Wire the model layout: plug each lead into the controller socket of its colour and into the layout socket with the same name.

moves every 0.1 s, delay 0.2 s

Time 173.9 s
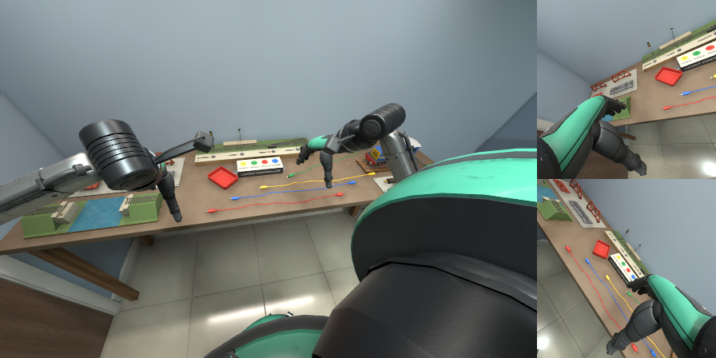C545 R536588348501600500444500583096t515488623i521606624m504606625r487607622l472604602e590594278 L447585316500600499556500417096t515512623i521394624m504394625r487393622l472396602e396548241 E466542

hold
R500502500 L500502500e500505500
R500507500e500506500 L500507500e502520501
R500514500e500513500 L500514500e503534502
R500520500e499520501 L500521500e503542503
R500525500e499524500 L500526501e503545504
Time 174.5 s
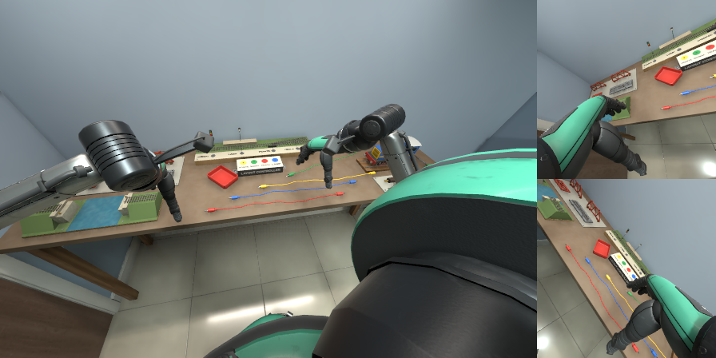C545 R536588348501600500444500583096t515488623i521606624m504606625r487607622l472604602e590593277 L448585316500600499556499417096t515512623i521394624m504394625r487393622l472396602e397552241 E466542

R500529501e498525497 L500530501499500500500e504547503
R500526500499500500500e498523499 L499526500e503542503
R500521500e498522501 L500522499e502536504
R500520500e498522501 L500520499e502534504
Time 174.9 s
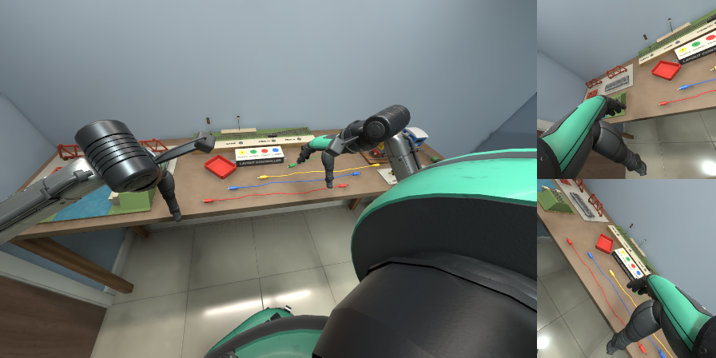C547 R539589344501600499444501583096t515488623i521606624m504606625r487607622l472604602e592592272 L450586313501600499556499417096t515512623i521394624m504394625r487393622l472396602e401559239 E466542

R499522500e498522500 L500521500e502534504
R499525501499500499500e499521501 L500521500e502534505
R499527501498500498500e499521502 L500521500e502533505
R499528502498500498500e499520502 L500520500e502533506
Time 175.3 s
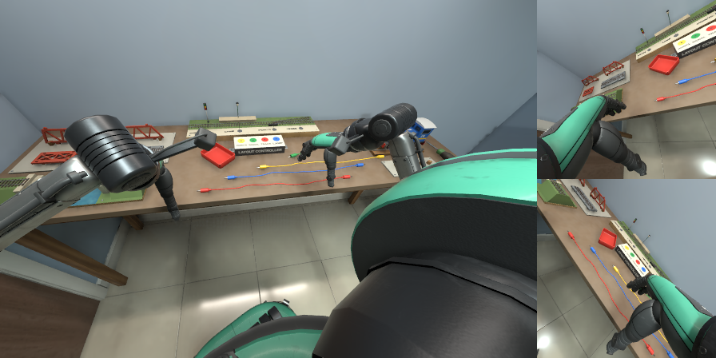C548 R540589341501600499444502583096t515488623i521606624m504606625r487607622l472604602e593592269 L452585310500600499556499417096t515512623i521394624m504394625r487393622l472396602e403565238 E466542

R499528502498500499500e500520502 L500519500e502533506
R499530502497500498500e500521502 L501520500e503535506
R499530501497500498500e499521502 L500520500e503534506
R499530501497500498500e499521501 L500519500e499527507
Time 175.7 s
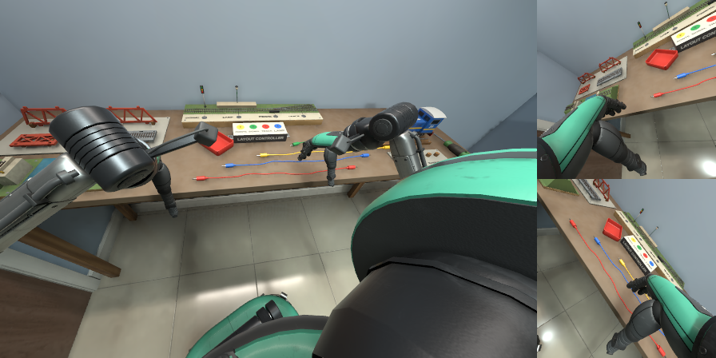C550 R543591338504600495445506583096t515488623i521606624m504606625r487607622l472604602e595590266 L455583306500600499556499417096t515512623i521394624m504394625r487393622l472396602e407568237 E466542

R499526501e499521503 L500515499e494518510
R499518501499500499500e499519506 L501509499501500500500e493511511
R500508500 L501502499e495504507
hold
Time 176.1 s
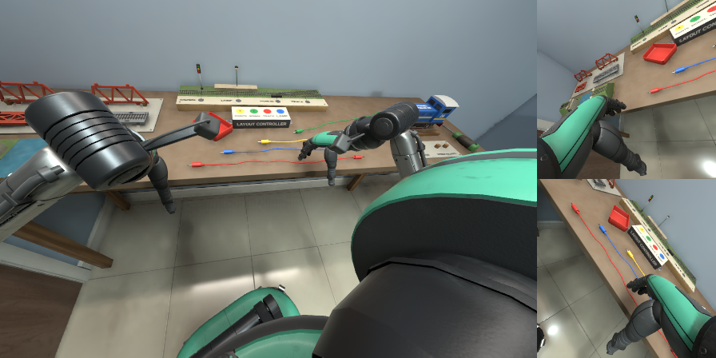C552 R546591334506600492445510583096t515488623i521606624m504606625r487607622l472604602e598588263 L458579302500600499556499417096t515512623i521394624m504394625r487393622l472396602e408567237 E466542

hold
hold
hold
hold
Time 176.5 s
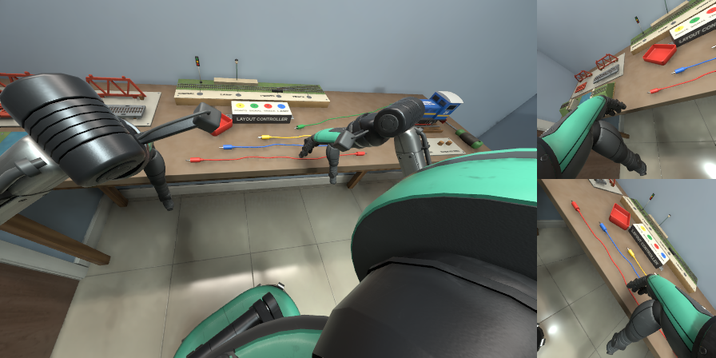C552 R546590334506600493445510583096t515488623i521606624m504606625r487607622l472604602e598588263 L458578302500600500555500417096t515512623i521394624m504394625r487393622l472396602e408566238 E466542

B502494495
R500500500 B506484486
B509472475
B512461466
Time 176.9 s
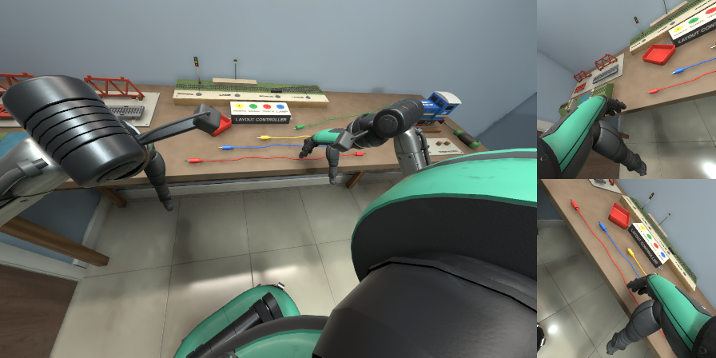C552 R546590334507600493445509583096t515488623i521606624m504606625r487607622l472604602e598588264 L458578302501600500556500417096t515512623i521394624m504394625r487393622l472396602e408566236 E466542

B515451457
B517444451
B518439447
B519437445
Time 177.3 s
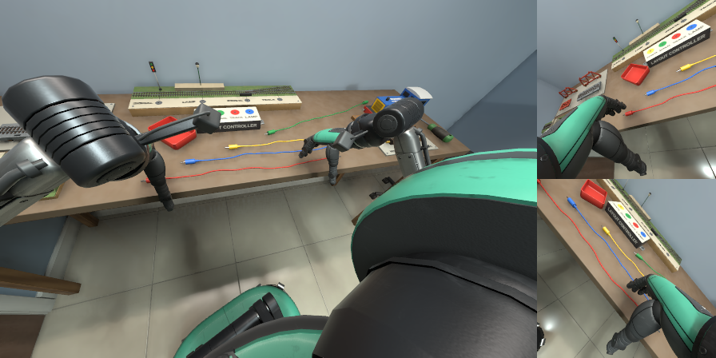C552 R546590334506600492445510583096t515488623i521606624m504606625r487607622l472604602e595588262 L458578302501600500555499417096t515512623i521394624m504394625r487393622l472396602e406566233 E466542

L501500500 B519436444
B518438445
B517442449
B515449455
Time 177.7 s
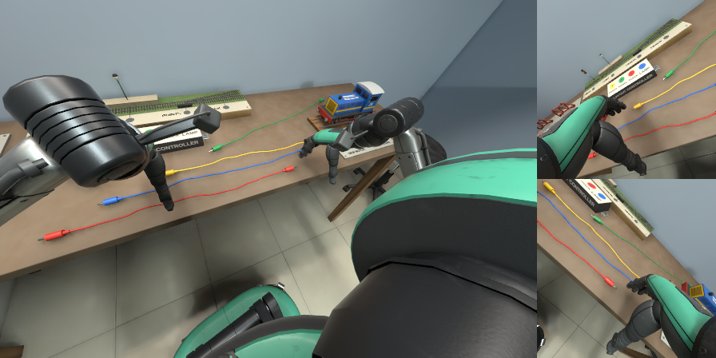C552 R546591334506600492445510583096t515488623i521606624m504606625r487607622l472604602e595588261 L458578302500600499555499417096t515512623i521394624m504394625r487393622l472396602e405566232 E466542

B513458463
B510468471
B507479481
B503491491
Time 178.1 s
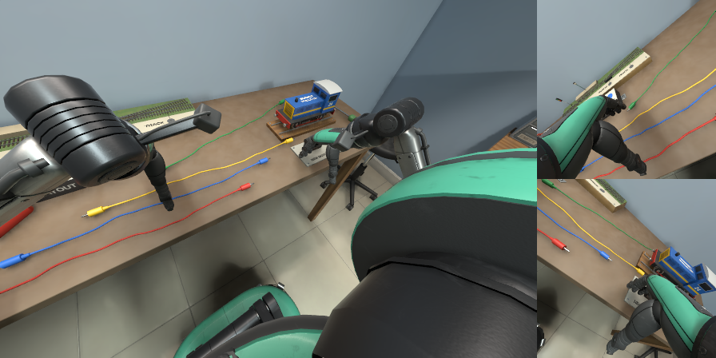C552 R546591334506600492445510583096t515488623i521606624m504606625r487607622l472604602e597588262 L458578302500600499555499417096t515512623i521394624m504394625r487393622l472396602e407566237 E466542

hold
hold
hold
hold
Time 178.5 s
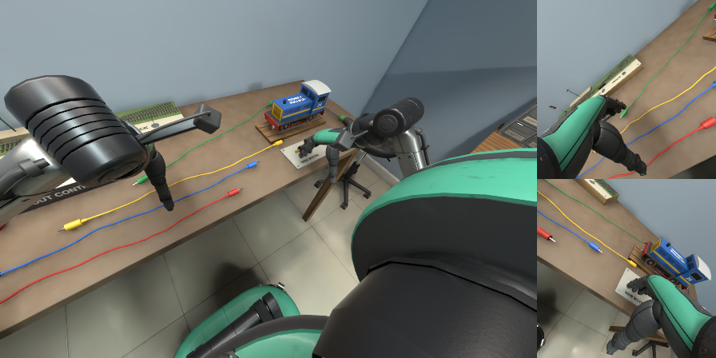C552 R546590334506600493445510583096t515488623i521606624m504606625r487607622l472604602e598588263 L458578302501600500556499417096t515512623i521394624m504394625r487393622l472396602e408566238 E466542

hold
hold
hold
E501500
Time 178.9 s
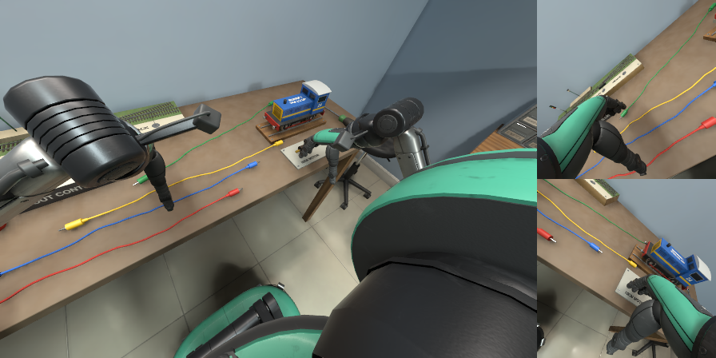C552 R546591334506600492445510583096t515488623i521606624m504606625r487607622l472604602e598588263 L458578302500600500555499417096t515512623i521394624m504394625r487393622l472396602e408566237 E466542

E515496
E543490
E578482
E608475
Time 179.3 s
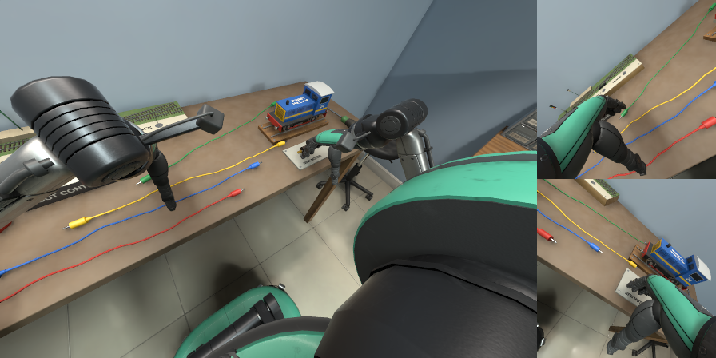C552 R552591331506600492450510586096t515488623i521606624m504606625r487607622l472604602e600588257 L462578304500600500551499414096t515512623i521394624m504394625r487393622l472396602e408566242 E469542

E627470
E630469
E617472
E589479
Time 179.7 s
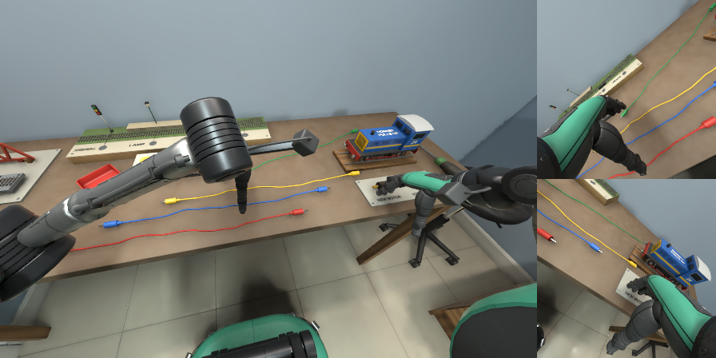C548 R592592296501600490495510599096t515488623i521606624m504606625r487607622l472604602e601590208 L500580313500600499506499400096t515512623i521394624m504394625r487393622l472396602e424567282 E497535

hold
hold
hold
hold
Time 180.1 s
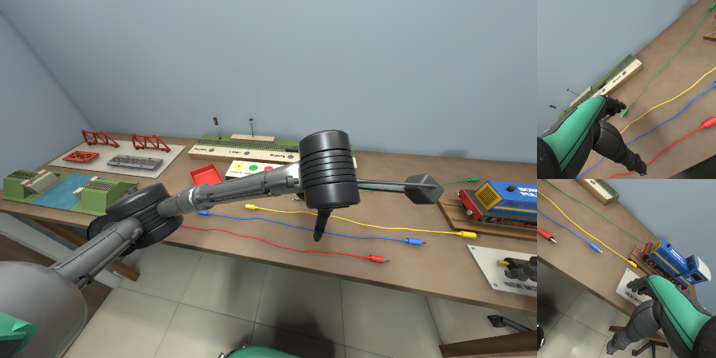C543 R608594265499600490524510597096t515488623i521606624m504606625r487607622l472604602e591591179 L525581308500600499476499403096t515512623i521394624m504394625r487393622l472396602e443569302 E514531

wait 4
Li499500500m500510500r500504501
Li497500500m500534493r500524499l501512505
Li495500500m501555471r501558481l504543504
Li495500500m502548457r502559455l507562480
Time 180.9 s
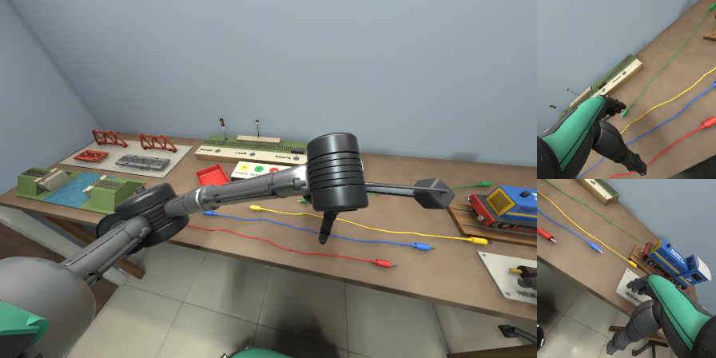C543 R608594265498600490524510596096t515488623i521606624m504606625r487607622l472604602e590591178 L525581308500600499476499403096t515512623i520394624m504408624r488402623l472398604e444569302 E515531

Lm502526462r503537450l505549456
Lr501510468l503521458
Lm500502493r501501490
Lm500500495r500500498l500499493
